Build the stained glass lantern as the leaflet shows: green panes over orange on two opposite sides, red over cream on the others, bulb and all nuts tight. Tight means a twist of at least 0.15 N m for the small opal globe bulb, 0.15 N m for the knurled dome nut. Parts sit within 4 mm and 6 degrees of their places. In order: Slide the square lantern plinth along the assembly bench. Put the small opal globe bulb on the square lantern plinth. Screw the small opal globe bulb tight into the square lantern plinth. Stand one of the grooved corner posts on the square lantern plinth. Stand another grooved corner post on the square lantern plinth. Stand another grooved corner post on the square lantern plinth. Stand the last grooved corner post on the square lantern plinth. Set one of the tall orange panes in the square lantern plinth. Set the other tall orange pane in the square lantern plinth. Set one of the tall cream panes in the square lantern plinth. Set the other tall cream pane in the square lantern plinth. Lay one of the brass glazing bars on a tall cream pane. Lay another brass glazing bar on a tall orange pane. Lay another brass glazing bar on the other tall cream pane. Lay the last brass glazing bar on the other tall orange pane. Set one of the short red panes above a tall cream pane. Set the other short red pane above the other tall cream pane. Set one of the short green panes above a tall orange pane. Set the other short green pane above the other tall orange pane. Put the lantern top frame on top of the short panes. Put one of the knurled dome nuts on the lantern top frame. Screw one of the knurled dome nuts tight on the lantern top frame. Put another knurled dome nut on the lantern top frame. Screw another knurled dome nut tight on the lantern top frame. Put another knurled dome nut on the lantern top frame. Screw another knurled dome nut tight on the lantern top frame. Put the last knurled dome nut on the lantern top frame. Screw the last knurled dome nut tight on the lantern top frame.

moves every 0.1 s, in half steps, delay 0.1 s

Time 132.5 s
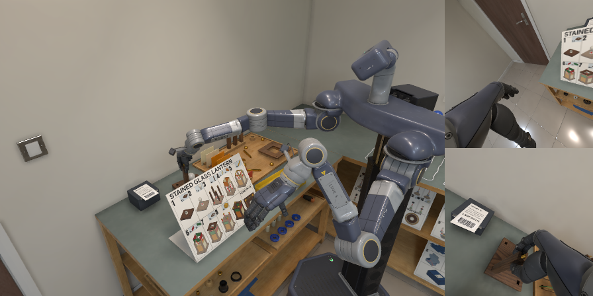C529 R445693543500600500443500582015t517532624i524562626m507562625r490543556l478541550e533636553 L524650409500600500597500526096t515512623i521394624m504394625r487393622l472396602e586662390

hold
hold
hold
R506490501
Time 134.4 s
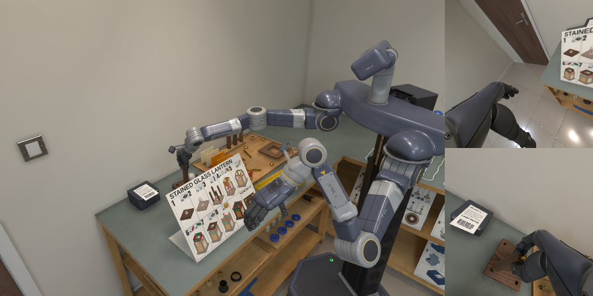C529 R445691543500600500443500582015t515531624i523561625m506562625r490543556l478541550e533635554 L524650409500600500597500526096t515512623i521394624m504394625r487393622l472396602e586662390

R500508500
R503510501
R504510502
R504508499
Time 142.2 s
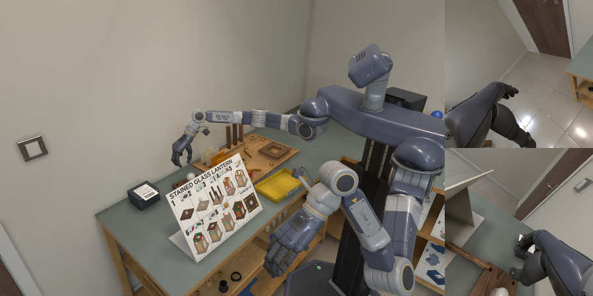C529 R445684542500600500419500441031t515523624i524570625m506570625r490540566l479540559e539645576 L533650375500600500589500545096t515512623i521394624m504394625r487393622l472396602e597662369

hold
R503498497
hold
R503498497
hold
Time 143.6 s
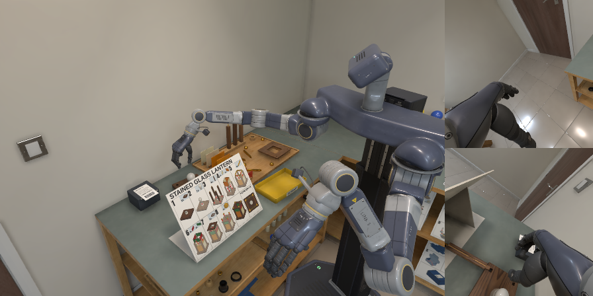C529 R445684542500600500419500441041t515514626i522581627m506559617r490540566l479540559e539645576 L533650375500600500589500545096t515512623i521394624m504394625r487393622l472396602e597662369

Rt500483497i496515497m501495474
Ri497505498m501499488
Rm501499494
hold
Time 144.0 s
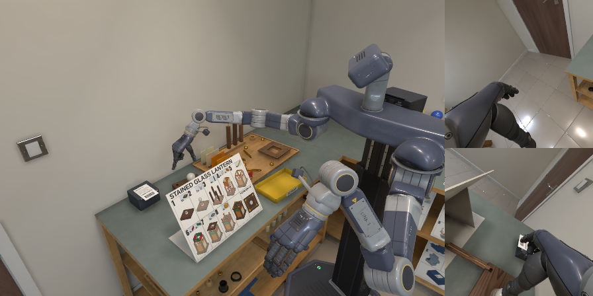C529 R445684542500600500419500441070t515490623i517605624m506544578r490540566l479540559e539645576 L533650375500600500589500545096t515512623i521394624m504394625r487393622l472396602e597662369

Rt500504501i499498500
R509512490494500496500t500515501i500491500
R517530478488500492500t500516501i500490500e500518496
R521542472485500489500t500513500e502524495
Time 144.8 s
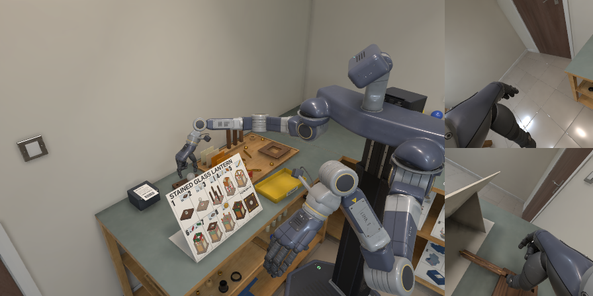C529 R450695535510599487419500441037t515511624i515584625m506543575r490540566l479540559e540652575 L533650375500600500589500545096t515512623i521394624m504394625r487393622l472396602e596662368

R523544471485500489500t500504500i500495500m500500499r500500499
R523544471485500489500t500501500i500495500m500501500r501500500
R523544471485500489500t500503500i500495500
R523542471485500489500i500498500
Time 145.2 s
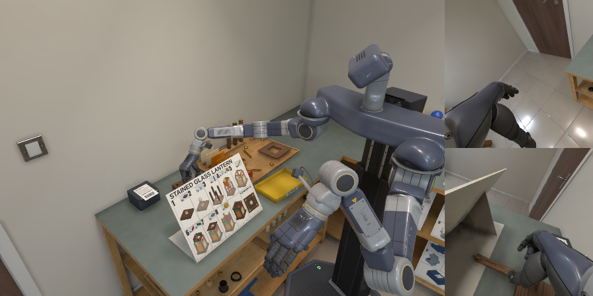C529 R455706528518595475419500441027t515518624i515576626m506543574r490540566l479540559e541660573 L533650375500600500589500545096t515512623i521394624m504394625r487393622l472396602e596662368

R523544471485500489500t501507499i501493499m500500498r499500499l500500499e503526486
R523544471485500489500t500499500i500499500m500499500r499500500l500499501e502526484
R523544471485502489500t500501500e503528481
R523544471485502489500i499502500m500500501e502530480
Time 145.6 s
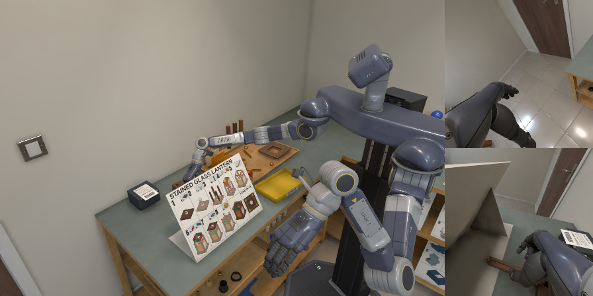C529 R459714522526590466419500441021t515522624i516571625m506544573r490540565l479540559e542667569 L533650375500600500589500545096t515512623i521394624m504394625r487393622l472396602e596662368

R523546471485500489500e500528478
R518532480488500492500
hold
R502498499
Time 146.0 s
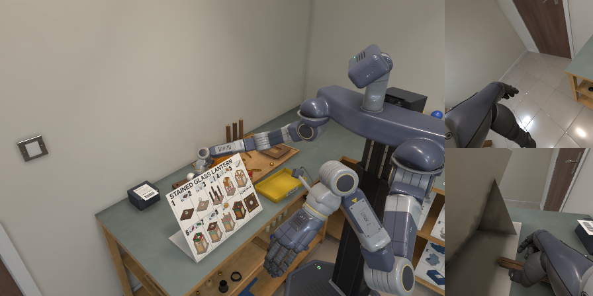C529 R464725515533583455419501441023t515521624i515573625m507543574r490540566l479539560e543673566 L533650374500600500589500545096t515512623i521394624m504394625r487393622l472396602e596662368

hold
hold
hold
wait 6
R506508493t500502500i500499500
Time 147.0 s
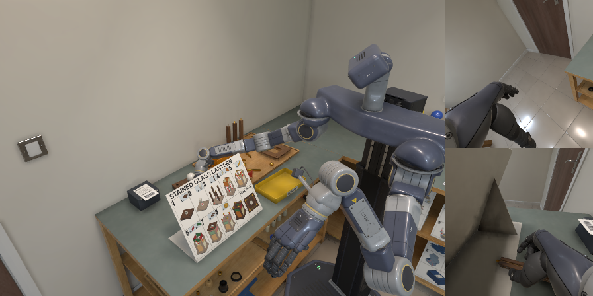C529 R464725515533583455419501441023t515521624i515573625m507544574r490540566l479539560e543673566 L533650375500600500589500545096t515512623i521394624m504394625r487393622l472396602e596662368

R511518489t500507499i501494499m500500499r500500499l500501498
R514522486t500502500i500499500m499500500r500501500l500500499
R514522486501500502500t500506499i500494499m500500499r500500499l500500499
R512522486t500500501i500500501m500500501r500500501l500500501
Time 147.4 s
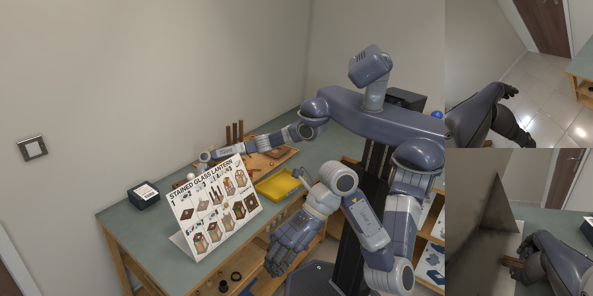C529 R466728513533583455419501441017t515525624i516570625m506543574r490540565l478539559e544675565 L533650375500600500589500545096t515512623i521394624m504394625r487393622l472396602e596662368

R512522486t500506499i500494499m500500499r500500499l501500499
Rt500497501i500502501m500500501r500500501l501500501
R503502497
Rl500500501
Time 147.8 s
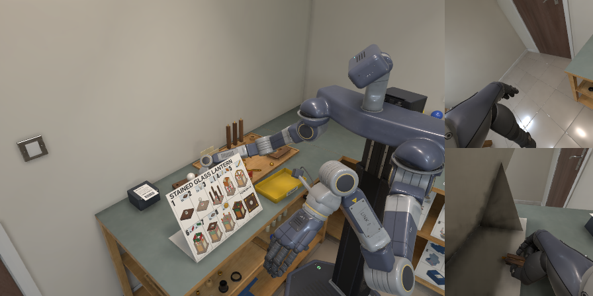C529 R468733511533583455419500441014t515527624i515568625m506543574r490540566l479539559e546677564 L533650374500600500589500545096t515512623i521394624m504394625r487393622l472396602e596662368

hold
hold
R506502498498500501500
R507506495
R507508495
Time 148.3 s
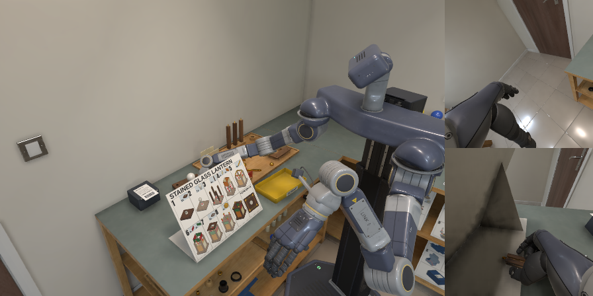C529 R468733511532583454419499441018t515524625i515570626m506543574r490540566l479539560e546678563 L533650374500600500589500545096t515512623i521394624m504394625r487393622l472396602e596662368

R507512495
R508514494
R501498502500500500500
R502498504499500498500
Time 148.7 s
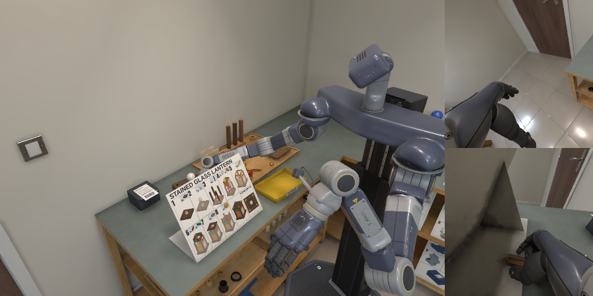C529 R468734510531584455419499441018t515524625i515570626m506543574r490540566l479539559e546678563 L533650374500600500589500545096t515512623i521394624m504394625r487393622l472396602e596662368

hold
hold
hold
hold
R504500500499500498500t500505500i500496500
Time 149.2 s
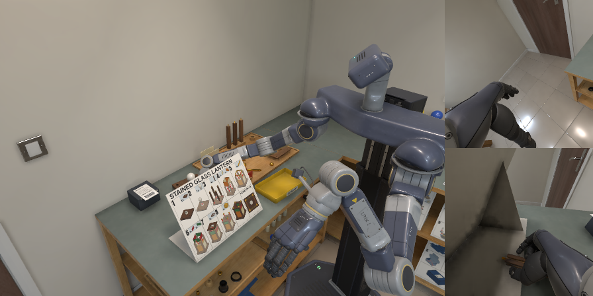C529 R468733510532583455419499441018t515524625i515570626m506543574r490540566l479539560e546678563 L533650374500600500589500545096t515512623i521394624m504394625r487393622l472396602e596662368

Rt500507500i500494500
R504500500499500498500t500507500i500494500
Rt500506500i500494500
Rt500501500i500494500
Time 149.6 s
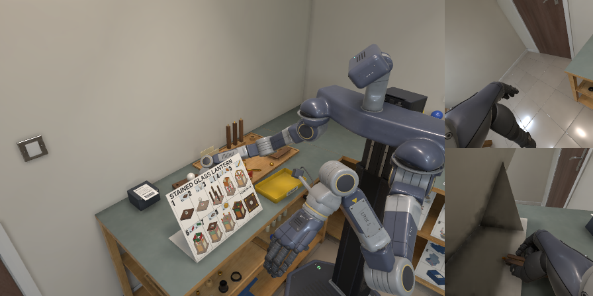C529 R468733510532583455419499441009t515530625i516565626m506543574r490540566l479539560e546678563 L533650374500600500589500545096t515512623i521394624m504394625r487393622l472396602e596662368

Ri501493499
Rt500505499i500496499
Rt501510498i501494498m500500498r500500498l500500498
Rm500500497r500500497
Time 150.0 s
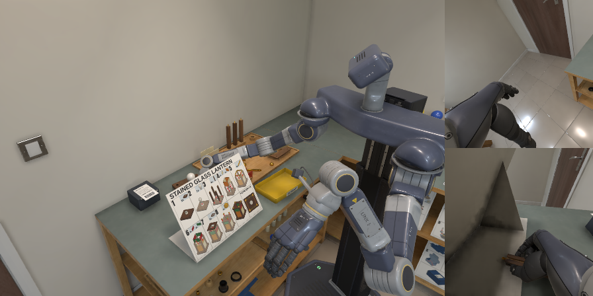C529 R468733510532583455419499441008t515530625i515561626m506543574r490540566l479539560e546678563 L533650374500600500589500545096t515512623i521394624m504394625r487393622l472396602e596662368

Rt500508498m500500497l501500497
Rm500500497r500500497
Rm500500497r500500497l500500498
hold
Rt500508498m500500497r500501498l500501498
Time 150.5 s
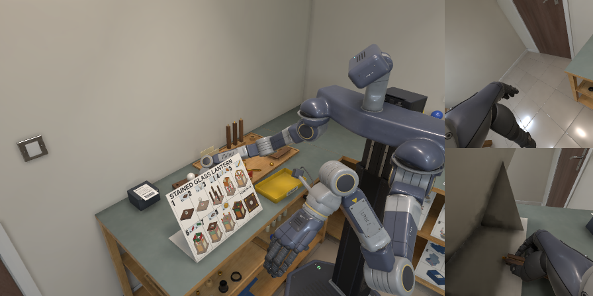C529 R468733510533583455419500441007t515530625i516561626m506544571r490540563l479539557e546678563 L533650374500600500589500545096t515512623i521394624m504394625r487393622l472396602e596662368

hold
Rt500506498i500496498r500501498
Rt500507498r500501499
Rt500506499i500496499
Rt500502500i500498500
Rt500499500i500500501r500499501
Rt500498500i500502500
Rt500497500i500503500
Rt500496500i500504500
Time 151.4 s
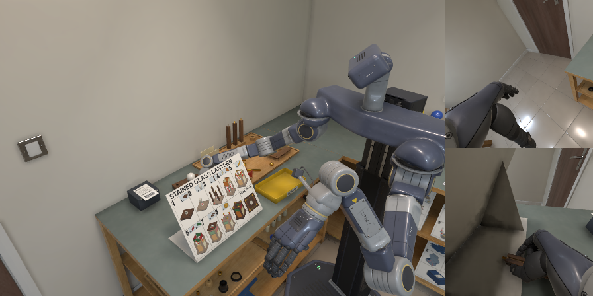C529 R468733510533583455419500441009t515529625i515563626m507544567r490540560l479540554e546678563 L533650374500600500589500545096t515512623i521394624m504394625r487393622l472396602e596662368

Rt500496500i500505500m500500502r500500502l500500502
Rt500498499m500501504r500500503l500500503
Rr499501503l499500504
Rm500501503r500500502l500499504
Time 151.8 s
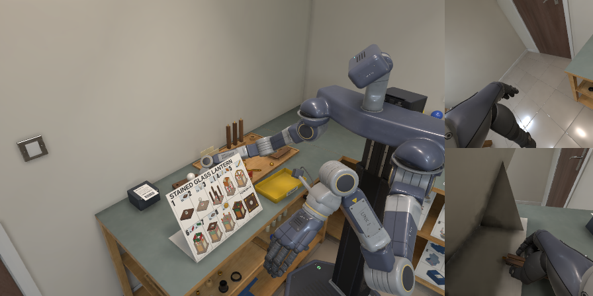C529 R468733510533583455419500441015t515525625i515567626m507544568r491540562l479540555e546678563 L533650374500600500589500545096t515512623i521394624m504394625r487393622l472396602e596662368

Rr500500502l500499504
Rm500500502r500500502l500499504
Rl500499503
R504500498503500503500r500500501
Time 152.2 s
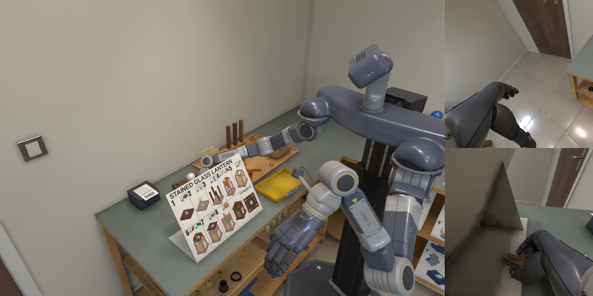C529 R468733510532583455419499441016t515525624i515569626m507545572r490540565l479539560e546678563 L533650374500600500589500545096t515512623i521394624m504394625r487393622l472396602e596662368

R504500498509500505500m499499501
R505498496511500506500l501500500
R505496496511500506500m500499501l501500499
R503500497507500506500l501500498
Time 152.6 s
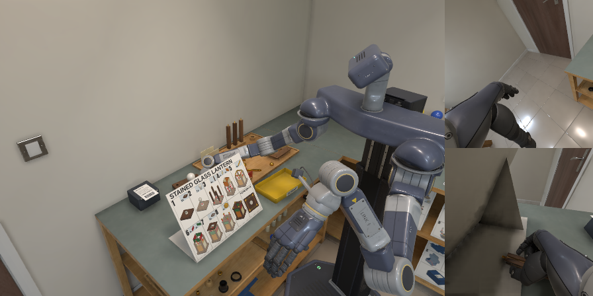C529 R468734510530586459419500441016t515525624i515569626m506544574r490540566l479538562e548678564 L533650375500600500589500545096t515512623i521394624m504394625r487393622l472396602e596662368

R504504498
R504506498500500500500l500500499
R504504498
R504502498l500501499
